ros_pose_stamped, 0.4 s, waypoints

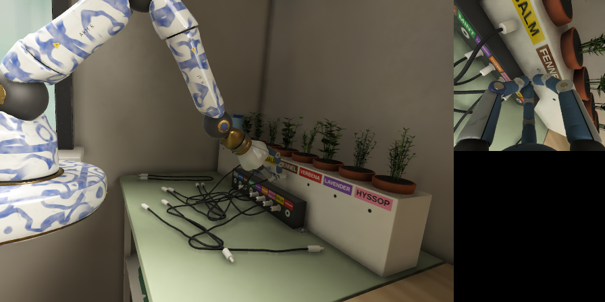R 682 -68 131, 82 7 -57, 35 -85 39, 7, tips 0 -9 147, 13 8 147, -9 4 146. Base. Camera 214 -677 321, 44 88 -17, 90 -43 8
pose: {position: {x: 0.6819, y: -0.0681, z: 0.1314}, orientation: {x: 0.848, y: 0.255, z: 0.454, w: 0.095}}
gripper: {position: 0.0069}
thumb: {thumb_x: 0.0000, thumb_y: -0.0093, thumb_z: 0.1468}
index: {index_x: 0.0133, index_y: 0.0081, index_z: 0.1466}
middle: {middle_x: -0.0088, middle_y: 0.0036, middle_z: 0.1457}
base: {forward: 0.0000, left: 0.0000, turn_left: 0.000}

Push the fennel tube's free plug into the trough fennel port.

pose: {position: {x: 0.7045, y: -0.0688, z: 0.1335}, orientation: {x: 0.850, y: 0.256, z: 0.450, w: 0.095}}
gripper: {position: 0.0007}
thumb: {thumb_x: 0.0000, thumb_y: -0.0014, thumb_z: 0.1428}
index: {index_x: 0.0129, index_y: 0.0082, index_z: 0.1462}
middle: {middle_x: 0.0005, middle_y: 0.0007, middle_z: 0.1414}
base: {forward: 0.0005, left: 0.0000, turn_left: 0.000}
